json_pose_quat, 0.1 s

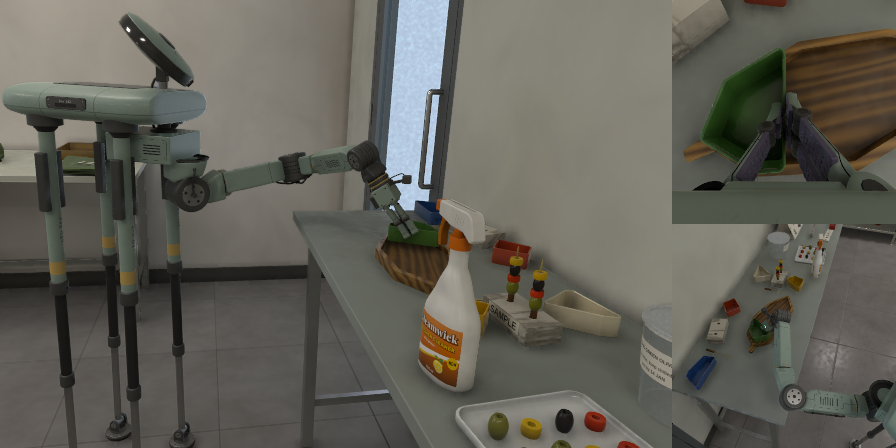R 907 -20 996, 60 -5 -80, -10 -99 -1, 3. Base. Camera 963 -1507 1416, -17 95 -27, 98 19 5
{"arm": {"position": [0.907, -0.020, 0.996], "rotation": [0.012, 0.947, -0.050, 0.318], "gripper": 0.003}, "base": [0.000, 0.000, 0.000]}

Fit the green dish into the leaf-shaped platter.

{"arm": {"position": [0.906, -0.017, 0.988], "rotation": [0.011, 0.947, -0.051, 0.318], "gripper": 0.000}}
